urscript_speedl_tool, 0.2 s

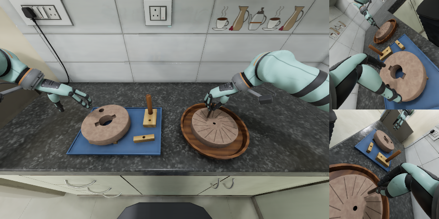R 185 324 305, -1 100 1, -97 -1 24, 2, tips 12 31 105, 18 46 106, 4 45 105. L -326 301 287, 1 100 1, -97 1 -24, 76, tips 13 6 104, 18 -80 107, 3 -85 105. Base. Head 0 38. Camera 472, 0 74 68, 100 0 0

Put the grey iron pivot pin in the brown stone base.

speedl(in_tool([-0.020, -0.138, 0.050, 0.00, 0.01, 0.03]), a=5) # right
rq_move(255) # right
set_thumb([0.000, 0.000, 0.000]) # right
set_index([0.000, 0.000, 0.000]) # right
set_middle([0.000, 0.000, 0.000]) # right
speedl(in_tool([0.000, 0.000, 0.000, 0.00, 0.00, 0.00]), a=5) # left
rq_move(14) # left
set_thumb([0.000, 0.000, 0.000]) # left
set_index([0.000, 0.000, 0.000]) # left
set_middle([0.000, 0.000, 0.000]) # left
set_base([0.000, 0.000, 0.00])
set_head([0.00, 0.00])
